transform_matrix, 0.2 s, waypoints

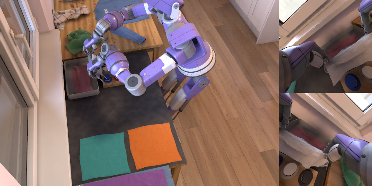R 522 -199 120, -3 0 -100, 100 -1 -3, 0, tips 9 46 121, 21 53 126, 4 67 124, -13 55 122. L 524 -17 120, -2 0 -100, -100 1 2, 0, tips 17 -53 119, 23 -57 126, 4 -51 124, -13 -49 121. Base. Camera 519 1186 1392, -14 -61 -78, -97 23 -1
right matrix: 0.011 0.999 -0.032 0.522 1.000 -0.011 -0.003 -0.199 -0.003 -0.032 -0.999 0.120; gripper: 0.000; thumb: 0.009 0.046 0.121; index: 0.021 0.053 0.126; middle: 0.004 0.067 0.124; ring: -0.013 0.055 0.122
left matrix: -0.009 -1.000 -0.024 0.524 -1.000 0.009 -0.004 -0.017 0.004 0.024 -1.000 0.120; gripper: 0.000; thumb: 0.017 -0.053 0.119; index: 0.023 -0.057 0.126; middle: 0.004 -0.051 0.124; ring: -0.013 -0.049 0.121
base: 0.000 0.000 0.000

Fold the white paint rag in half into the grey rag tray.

right matrix: 0.009 0.999 -0.033 0.531 1.000 -0.008 0.002 -0.201 0.001 -0.033 -0.999 0.100; thumb: 0.020 0.081 0.100; index: 0.019 0.025 0.111; middle: 0.004 0.058 0.120; ring: -0.013 0.056 0.122
left matrix: -0.011 -1.000 -0.007 0.534 -1.000 0.011 -0.002 -0.019 0.002 0.007 -1.000 0.100; thumb: 0.020 -0.077 0.102; index: 0.019 -0.031 0.113; middle: 0.005 -0.041 0.118; ring: -0.013 -0.050 0.121
base: 0.000 0.000 -0.001
